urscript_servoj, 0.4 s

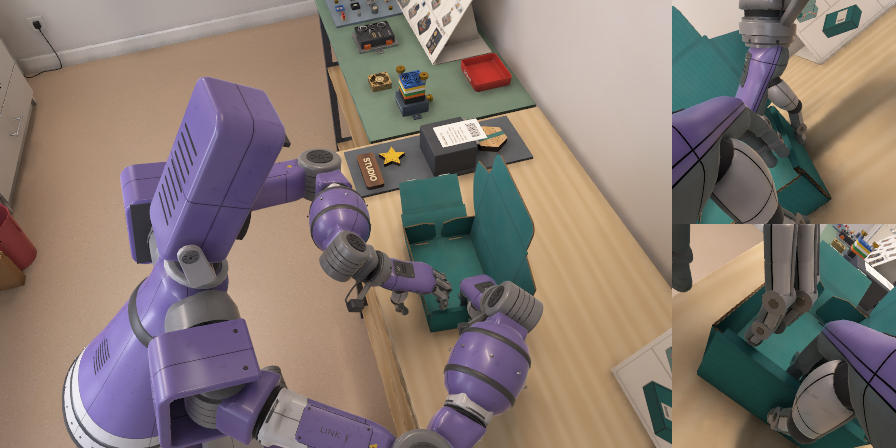R joints 104 44 -69 85 103 -71 -46, 556 -129 899, 0 0 -100, 15 99 0, 5, tips 16 39 123, 21 59 125, 4 59 125, -13 59 121. L joints 105 13 -77 120 33 -99 77, 464 -93 943, 17 -5 -98, -94 28 -17, 58, tips 15 -11 125, 21 -85 125, 4 -83 125, -12 -83 122. Torso joints 364. Base. Camera 200 -595 1898, 15 62 -77, 93 -34 -10
servoj([1.8070, 0.7681, -1.2003, 1.4910, 1.7926, -1.2342, -0.8074]) # right
rq_move(241) # right
set_thumb([0.016, 0.039, 0.123]) # right
set_index([0.021, 0.059, 0.125]) # right
set_middle([0.004, 0.059, 0.125]) # right
set_ring([-0.013, 0.059, 0.121]) # right
servoj([1.8268, 0.2322, -1.3477, 2.1020, 0.5684, -1.7241, 1.3426]) # left
rq_move(102) # left
set_thumb([0.015, -0.011, 0.125]) # left
set_index([0.021, -0.085, 0.125]) # left
set_middle([0.004, -0.083, 0.125]) # left
set_ring([-0.012, -0.083, 0.122]) # left
set_torso([0.364])
set_base([0.000, 0.000, 0.0000])

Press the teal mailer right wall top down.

servoj([1.8072, 0.7656, -1.2004, 1.4848, 1.7937, -1.2363, -0.8116]) # right
rq_move(255) # right
set_thumb([0.016, 0.048, 0.120]) # right
set_index([0.020, 0.051, 0.122]) # right
set_middle([0.004, 0.056, 0.124]) # right
servoj([1.7968, 0.2429, -1.3738, 2.1017, 0.5319, -1.6994, 1.3465]) # left
rq_move(103) # left
set_thumb([0.015, -0.010, 0.125]) # left
set_index([0.021, -0.082, 0.125]) # left
set_middle([0.004, -0.084, 0.125]) # left
